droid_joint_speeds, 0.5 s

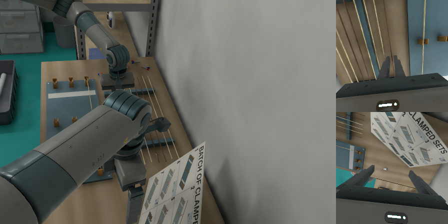R joints -6 97 -1 127 91 -80 37, 396 -494 303, 0 0 -100, 0 -100 0, 128. L joints 60 20 -90 91 -119 80 -25, 558 51 39, 0 0 -100, -99 13 0, 15. Torso joints 862. Base. Camera 271 -829 917, 38 62 -69, 90 -41 14

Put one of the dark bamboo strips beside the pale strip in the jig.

[0.00, 0.00, 0.00, 0.00, 0.00, 0.00, 0.00, 0.00, 0.00, 0.00, 0.00, -0.01, 0.00, 0.00, -0.02, 1.00, 0.000, 0.000, 0.000, 0.000]
